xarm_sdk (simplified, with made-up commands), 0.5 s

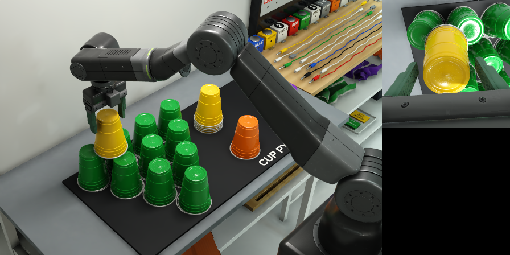R 729 181 227, 0 0 -100, 0 -100 0, 86. Base. Camera -198 806 1143, 53 -55 -65, -70 -71 2
arm.set_servo_cartesian([728.7, 181.4, 227.0, 180.0, -0.1, 0.1])
arm.set_gripper_position(666)
base.move(0.0, 0.0, 0.0)

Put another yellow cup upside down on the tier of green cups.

arm.set_servo_cartesian([726.0, 145.6, 286.0, 180.0, -0.1, 0.1])
arm.set_gripper_position(643)
